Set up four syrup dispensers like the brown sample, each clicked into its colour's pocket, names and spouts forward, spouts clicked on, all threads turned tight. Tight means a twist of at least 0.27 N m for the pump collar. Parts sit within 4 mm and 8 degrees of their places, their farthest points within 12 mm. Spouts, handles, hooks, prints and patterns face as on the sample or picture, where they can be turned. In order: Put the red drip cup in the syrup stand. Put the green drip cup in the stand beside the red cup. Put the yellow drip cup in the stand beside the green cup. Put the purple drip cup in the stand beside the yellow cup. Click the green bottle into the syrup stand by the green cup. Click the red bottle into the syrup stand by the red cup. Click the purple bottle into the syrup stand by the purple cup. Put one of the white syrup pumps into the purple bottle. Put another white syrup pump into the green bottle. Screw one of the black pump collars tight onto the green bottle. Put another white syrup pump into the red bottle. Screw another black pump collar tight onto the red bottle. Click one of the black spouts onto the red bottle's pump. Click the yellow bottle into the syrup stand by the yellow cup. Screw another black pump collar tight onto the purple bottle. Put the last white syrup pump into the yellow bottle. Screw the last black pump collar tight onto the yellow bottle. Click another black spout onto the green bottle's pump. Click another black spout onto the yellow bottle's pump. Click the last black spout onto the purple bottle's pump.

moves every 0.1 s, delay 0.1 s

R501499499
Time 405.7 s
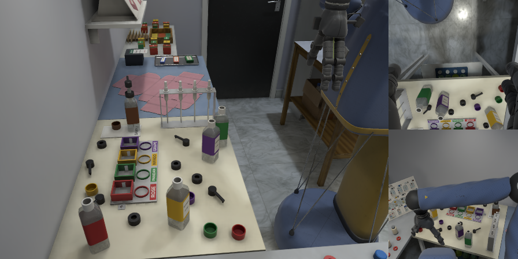C534 R596584453500600500497500400152t500408677i515590678m485590678e581478562

R501497499
R501490500e499492500
R502482500e499483500
R502475499e500477500
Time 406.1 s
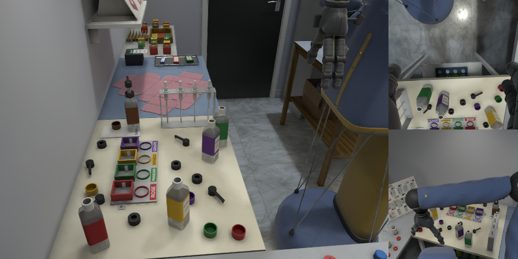C534 R596580454500600500497500400152t500408677i515590678m485590678e581474562

R502474499e501478501
R501474499e501479501
R501478500e499481500
R501480499e498480500
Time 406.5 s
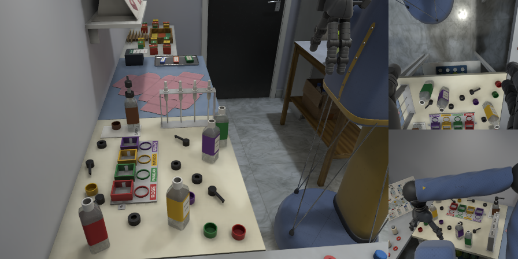C534 R596570453500600500497500400152t500408677i515590678m485590678e582465562

R501481499e497480500
R501485499e496483499
hold
hold
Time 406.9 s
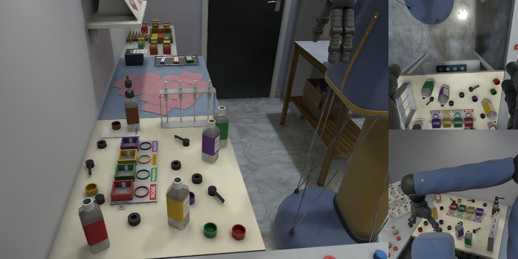C534 R596564453500600500497500400152t500408677i515590678m485590678e581458562

hold
hold
hold
hold
B504505504
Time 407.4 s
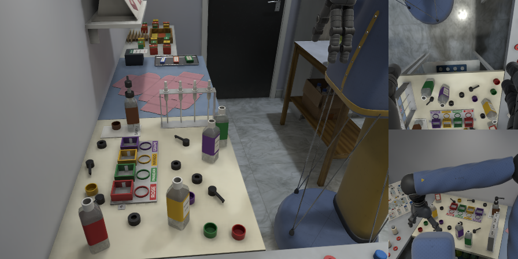C534 R596564453500600500497500400152t500408677i515590678m485590678e581458562

B511515512
B518526520
B525535528
B530543534
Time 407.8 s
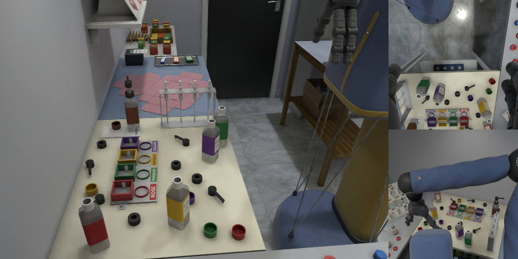C534 R594564443500600500501500400152t500408677i515590678m485590678e572459546

B534550539
B536553542
B537554543
B537553542
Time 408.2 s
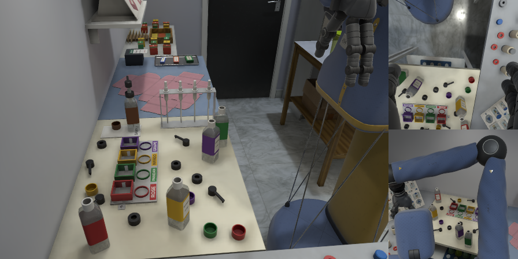C534 R588564411500600500513500401152t500408677i515590678m485590678e555458511

R502499500 B534549538
B531543535
B525535528
B518526520
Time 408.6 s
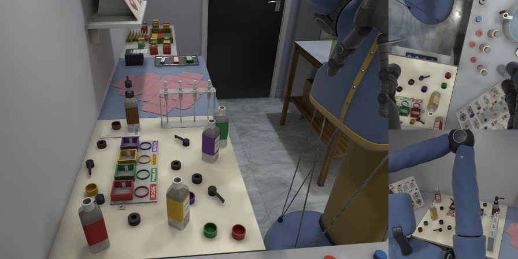C534 R587564380500600501523501403152t500408677i515590678m485590678e544458479

B510515511
hold
hold
hold
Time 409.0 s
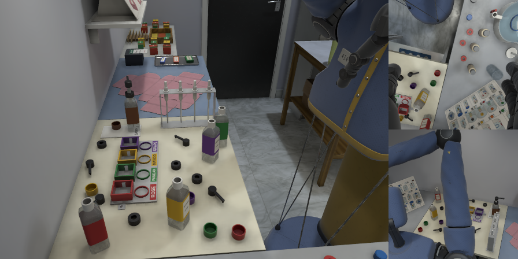C534 R588564373500600501526501403152t500408677i515590678m485590678e542458473

hold
hold
hold
hold
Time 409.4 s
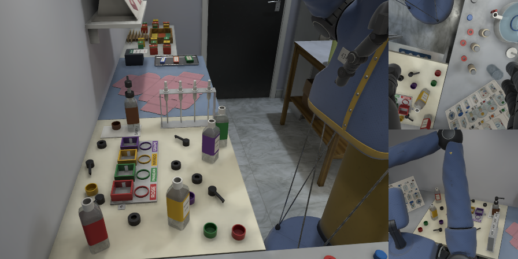C534 R587564373500600500526500403152t500408677i515590678m485590678e542458473

hold
R494491502t500503500i500497500m500497500
R483485503t500512500i500489500m500489500
R465493505i500489500m500489500
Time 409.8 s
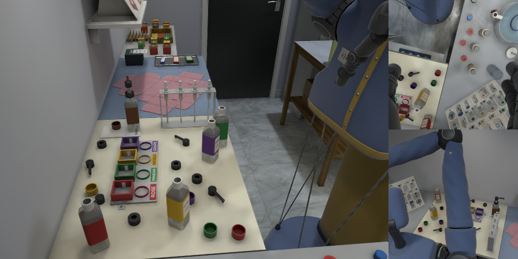C534 R586562373500600500526500403152t500411677i515588678m485588678e542457475

R453510507t500510499i500490499m500490499
R450531508500501500500t500507499i500490499m500490499e474518514
R456546507t500507500i500489500m500489500e472524508
R466555505t500506500i500488500m500488500e471529501
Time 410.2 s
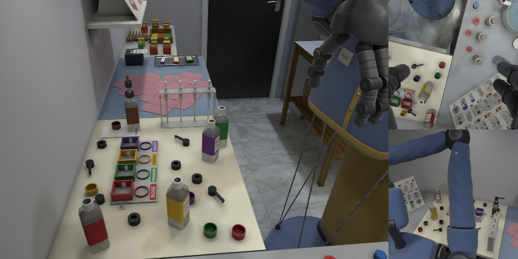C534 R567569376501600500525500403125t500424676i515572678m485572678e532464481

R471558504499501501500t500506500i500488500m500488500e471532498
R475561504t500507500i500488500m500488500e472534496
R476562504t500508500i500488500m500488500e474536495
R478563504t500509500i500488500m500488500e475538493
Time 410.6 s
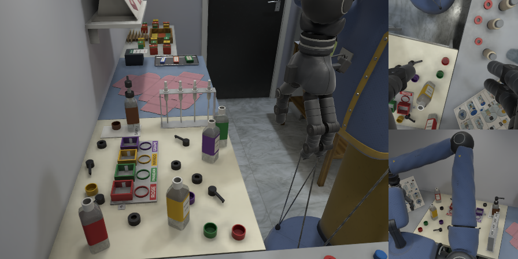C534 R554594378500600500525500403102t500433677i515557678m485557678e521478479

R478562504500501501500t500509500i500488500m500488500e476539493
R479562503499501501500t500509500i500488500m500488500e477539493
R480563503499501501500t500509500i500488500m500488500e479540493
R480563504t500509500i500489500m500489500e480541493
